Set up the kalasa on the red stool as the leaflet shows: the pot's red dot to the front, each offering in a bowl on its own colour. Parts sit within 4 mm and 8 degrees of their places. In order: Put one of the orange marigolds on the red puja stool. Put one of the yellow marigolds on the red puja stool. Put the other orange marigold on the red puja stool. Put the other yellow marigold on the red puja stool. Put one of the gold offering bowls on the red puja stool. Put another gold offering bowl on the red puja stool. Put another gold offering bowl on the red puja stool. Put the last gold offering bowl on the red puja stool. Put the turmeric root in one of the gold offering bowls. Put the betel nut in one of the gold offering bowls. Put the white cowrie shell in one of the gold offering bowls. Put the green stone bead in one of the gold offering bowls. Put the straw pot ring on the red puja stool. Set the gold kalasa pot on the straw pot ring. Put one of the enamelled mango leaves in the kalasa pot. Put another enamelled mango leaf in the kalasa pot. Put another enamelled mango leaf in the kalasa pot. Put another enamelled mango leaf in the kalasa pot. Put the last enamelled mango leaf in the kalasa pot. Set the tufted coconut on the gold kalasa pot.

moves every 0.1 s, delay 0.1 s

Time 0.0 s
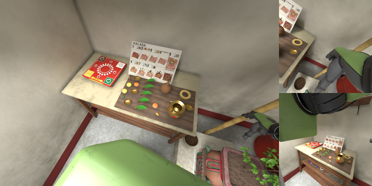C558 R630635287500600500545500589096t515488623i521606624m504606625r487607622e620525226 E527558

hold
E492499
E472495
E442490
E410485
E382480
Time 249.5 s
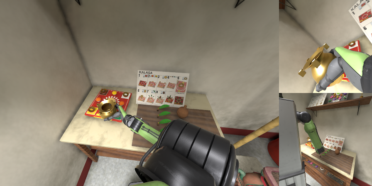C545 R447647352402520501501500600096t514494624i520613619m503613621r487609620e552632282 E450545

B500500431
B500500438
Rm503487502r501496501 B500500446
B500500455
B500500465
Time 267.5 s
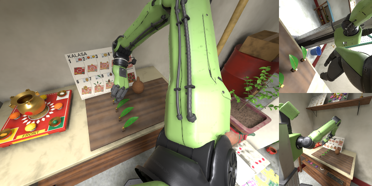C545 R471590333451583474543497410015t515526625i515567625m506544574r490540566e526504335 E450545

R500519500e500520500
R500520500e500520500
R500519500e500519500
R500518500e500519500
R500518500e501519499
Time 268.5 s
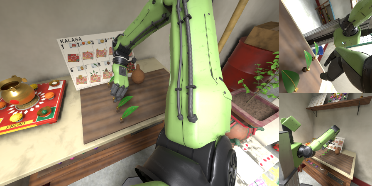C545 R471588333451583473543497410015t515526625i515567625m506544574r490540566e527504334 E450545

hold
hold
R500510500
R501518501499501500500
R502521501
R501519500499501500500
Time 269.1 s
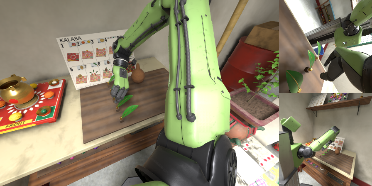C545 R471592333451583473543496410015t515526625i515567625m506544574r490540566e526506336 E450545

R501511499
hold
hold
hold
hold
R499505500501500500500
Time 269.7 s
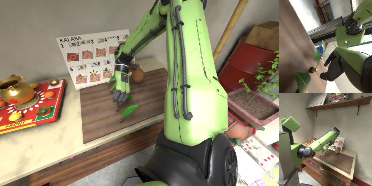C545 R472597333451583473542495409015t515526625i515567625m506544574r490540566e525509337 E450545

R499511500
R499516500501501500500
R499519500502502500500t500507499i500497500
R500516500i500496500
R500510499501501500500t500507499i500496500
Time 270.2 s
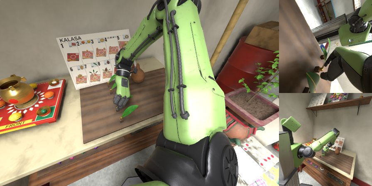C545 R472605333450583476540498409011t515529625i515566625m506544574r490540566e524512339 E450545

R499505500t500504500i500496500
Rt500503500i500496500
R500500500t500503500i500495500
Rt500504500i500495500
Ri501495500
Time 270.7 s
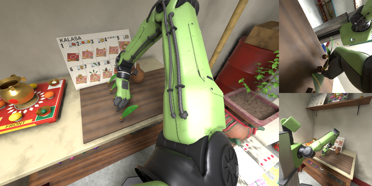C545 R472607333450583477540498408001t515535624i516559625m506544574r490540566e523513339 E450545

Rt500504500i501495500
Rt501503499i501496499
Rt501507497i501492497m500500497r500500497
Rt501508497
Rt500510497i501491497m500500497r500500497
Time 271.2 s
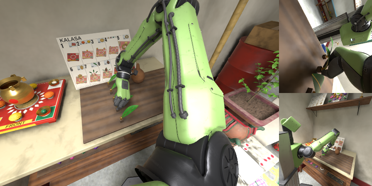C545 R472607333450583477540498408000t515537624i516557626m506544573r490540564e523513339 E450545

R500499500t501509498m500500497r500500497
R500496500m500500497
R500492500499500500500m500500497r500500497
R500488500
R499484500499500499500m500500497r500501497
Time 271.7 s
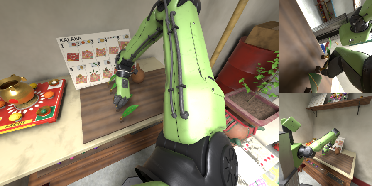C545 R472604333450583476540497408000t515537624i516557626m506544568r490540560e524512339 E450545

R500477498498501499500
R500470499498503499500
R499468509500511498500m500500497r500501498
R497469522501519497500
R496473529501523497500
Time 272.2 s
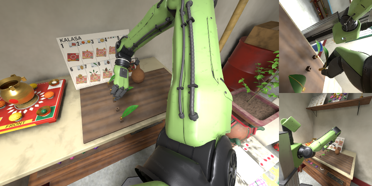C545 R471590336450584481528495404000t515537624i516557626m506544565r490542557e530507336 E450545

R496477532501524497500m500501498r500501499
R495480532501524498500
R495481532501524498500
R496482531500524498500
R496482532500525498500
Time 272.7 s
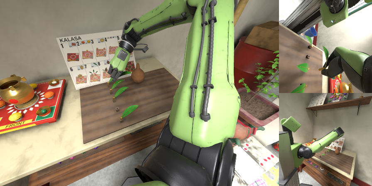C545 R469578355451587506483497402000t515537624i516557626m507545562r490543555e542507334 E450545

R495482532500525499500
R495482531500524499500
R496481532499524499500
R496481532499524499500
R495482532499524499500
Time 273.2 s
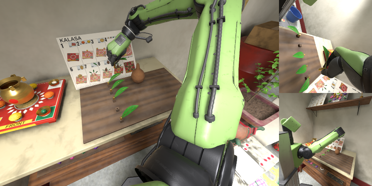C545 R467568373461589525440496420000t515537624i516557626m507545562r490543555e545507332 E450545

R494481532499524500500
R494481532499524500500
R494481531499523501500
R494483527500521501500
R495486522500517502500
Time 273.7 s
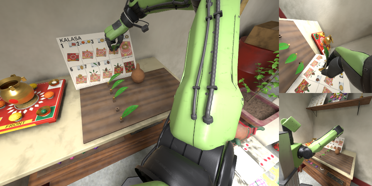C545 R465558391476590537411495455000t515537624i516557626m507545562r490543555e541503331 E450545

R497490516500512502500
R498494509500507501500
R498497504
R499499501
hold
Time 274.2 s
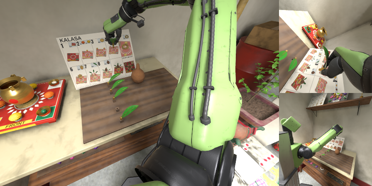C545 R464554397480589541405493470000t515537624i516557626m507545562r490543555e538501330 E450545

R500500500500500500500
hold
B500500506
B500500518
B500500532
R498500499 B500500544
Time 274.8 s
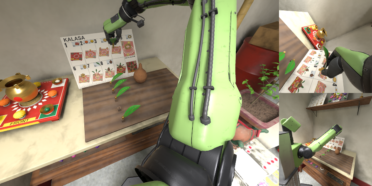C545 R464554397480589541405493470000t515537624i516557626m507545562r490543555e539501330 E450545

B500500554
B500500563
R499500499 B500500569
B500500573
B500500574
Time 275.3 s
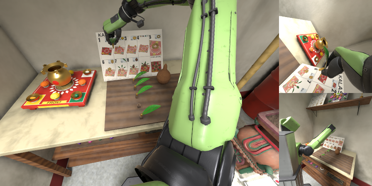C545 R464554397480589541405493469000t515537624i516557626m507545562r490543555e541501329 E450545

R499499499 B500500573
B500500570
B500500565
B500500558
R501500500 B500500549
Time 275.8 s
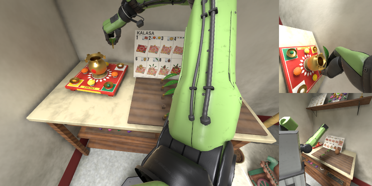C545 R464554397481589541405493470000t515537624i516557626m507545562r490543555e540501329 E450545

B500500537
B500500524
R502499501 B500500512
hold
hold
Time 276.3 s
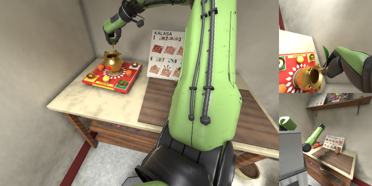C545 R464554397481589541405493470000t515537624i516557626m507545562r490543555e538501330 E450545

hold
hold
R498503499
R496508499501500499500
R493515498502500498500
R491519497502500498500
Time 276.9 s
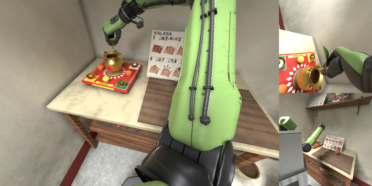C545 R463555397481589541405494470000t515537624i516557626m507545562r490543555e537502330 E450545

R492516497502500498500
R495510498
R498504498
hold
hold
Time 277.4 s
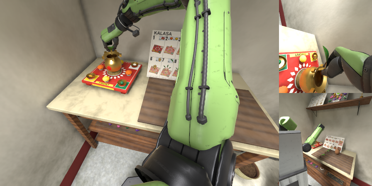C545 R460562396483589543405497469000t515537624i516557626m507545562r490543555e535502331 E450545

R499500499
hold
hold
hold
hold
R501503501
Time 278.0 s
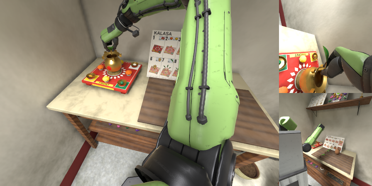C545 R460562396483589543405497469000t515537624i516557626m507545562r490543555e535502331 E450545

R501507501500500499500
R500510501
R499510501
R500508500500500499500
R500506500
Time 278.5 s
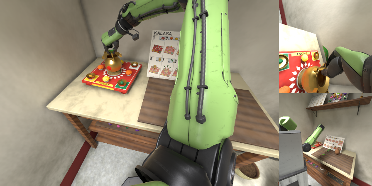C545 R460567396484589543405498470000t515537624i516557626m507545562r490543555e535503332 E450545

R500505500
R500505500
hold
hold
hold
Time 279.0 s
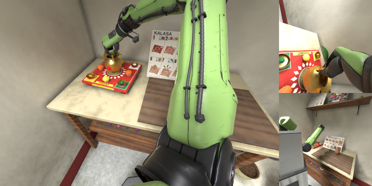C545 R460569396485589543405499470000t515537624i516557626m507545562r490543555e534504333 E450545

hold
hold
R499499499
hold
hold
hold
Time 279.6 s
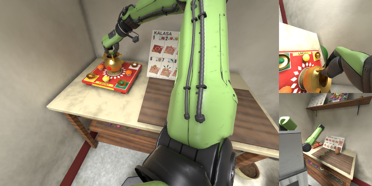C545 R460569396485589543405499470000t515537624i516557626m507545562r490543555e534504333 E450545

R499502500
R499504500500501500500
R500505500
R500505500
R499503499
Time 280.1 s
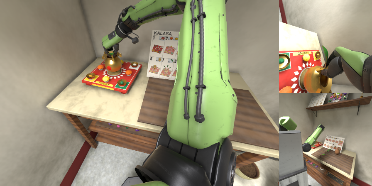C545 R460570396485589544404499470000t515537624i516557626m507545562r490543555e534504333 E450545

hold
hold
R500500500
hold
hold
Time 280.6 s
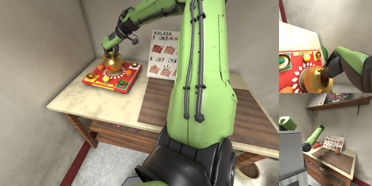C545 R460571396485589544404499471000t515537624i516556626m507545562r490543555e534504333 E450545

Rt500505499i501495499
Rt499500500i500499500
Rt500498500i500501500
Rt500497500i499503500
Rt500497500i499504500
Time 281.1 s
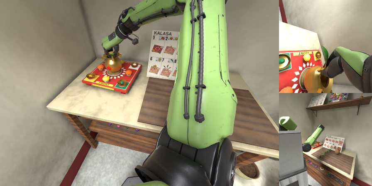C545 R460571396485589544404499471001t515536625i516557626m507545562r490543555e534504333 E450545

Rt500495500i499506500m500500502r500499503
R500500500m500497504r500498506
Rt500498499i500502499m500500506r500497507
Rm500498505r500498506
Rm500500506r500500505
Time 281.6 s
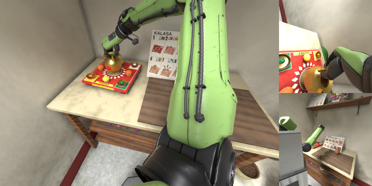C545 R460571396485589544404499470008t515530625i515563626m507543566r490541561e534504333 E450545

Rm500500505
Rm499501504
Rr500500501
Rm500500502
hold
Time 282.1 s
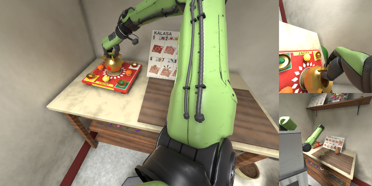C545 R460571396485589544404499471008t515531624i515563625m506544573r490540566e534504333 E450545

R500496500m500500501
R500488500
R500475500501498500500t500495500i499504500
R499459499502496500500
R503454493503489497500
R511461484504478492500i500502500
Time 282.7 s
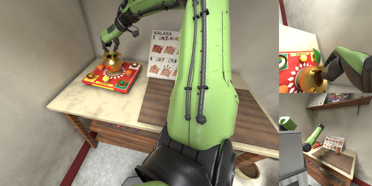C545 R460560396484588544405499468012t515527624i515566625m506544575r490540566e534501330 E450545

R517475480504470490500
R521486479502467491500
R524496478499466492500
R525503478497466493500
R523513480495466495500
